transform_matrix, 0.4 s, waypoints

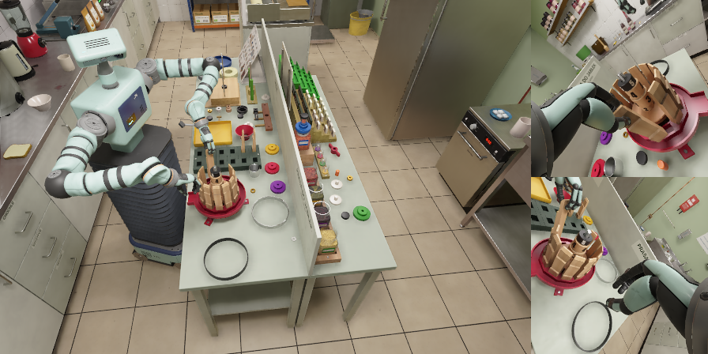R 490 -341 342, 1 0 -100, 71 71 1, 19, tips 12 24 104, 17 55 105, 3 55 105. L 433 -31 254, 7 -18 -98, -80 58 -16, 6, tips 13 -32 104, 17 -50 105, 4 -50 105. Base. Camera 937 -976 1221, -16 65 -74, 97 24 0
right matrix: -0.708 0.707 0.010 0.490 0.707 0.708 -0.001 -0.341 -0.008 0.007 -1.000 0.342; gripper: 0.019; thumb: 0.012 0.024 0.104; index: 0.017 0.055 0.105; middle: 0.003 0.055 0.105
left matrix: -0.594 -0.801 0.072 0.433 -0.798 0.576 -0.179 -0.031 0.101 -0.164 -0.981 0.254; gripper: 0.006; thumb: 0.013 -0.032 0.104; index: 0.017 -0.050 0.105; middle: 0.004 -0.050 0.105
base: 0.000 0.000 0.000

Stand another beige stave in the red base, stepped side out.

right matrix: -0.708 0.706 0.010 0.490 0.707 0.708 0.000 -0.341 -0.007 0.007 -1.000 0.342; thumb: 0.013 0.024 0.104
left matrix: -0.643 -0.763 0.061 0.430 -0.758 0.623 -0.193 -0.049 0.109 -0.170 -0.979 0.244; gripper: 0.000; thumb: 0.014 -0.044 0.100; index: 0.017 -0.043 0.103; middle: 0.004 -0.047 0.103
